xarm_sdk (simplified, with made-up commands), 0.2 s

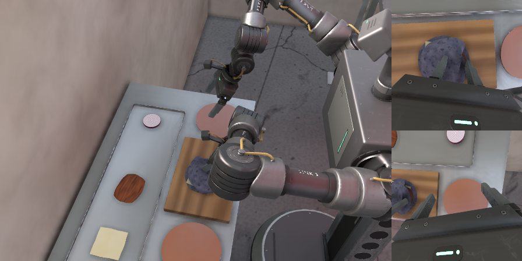R 516 -182 125, 46 8 -89, 18 -98 1, 110. L 499 33 62, 43 -20 -88, -41 -91 1, 42. Camera 471 803 1136, 6 -64 -76, -99 -10 0
right.set_servo_cartesian([515.7, -182.3, 125.2, 179.5, -27.5, 10.4])
right.set_gripper_position(850)
left.set_servo_cartesian([498.6, 33.3, 62.4, 179.6, -28.2, -24.1])
left.set_gripper_position(328)

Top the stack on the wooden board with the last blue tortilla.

right.set_servo_cartesian([515.7, -182.2, 125.2, 179.5, -27.5, 10.4])
left.set_servo_cartesian([498.7, 33.8, 68.2, 179.6, -28.3, -24.1])
